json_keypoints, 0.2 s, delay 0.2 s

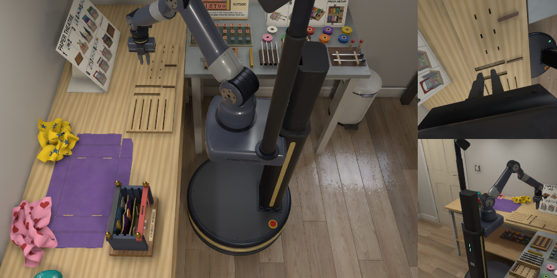R 476 -286 149, 1 1 -100, -100 -5 -1, 18. Base. Camera 104 876 1293, 4 -56 -83, -100 -7 0
{"arm": {"points": [474.4, -287.7, 269.0, 494.6, -285.3, 149.2, 456.6, -287.4, 148.8]}, "base": [0.0, 0.0, 0.000]}

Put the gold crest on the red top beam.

{"arm": {"points": [494.2, -405.0, 240.5, 514.0, -403.7, 120.6, 476.1, -405.8, 120.3]}, "base": [0.1, -0.2, 0.000]}
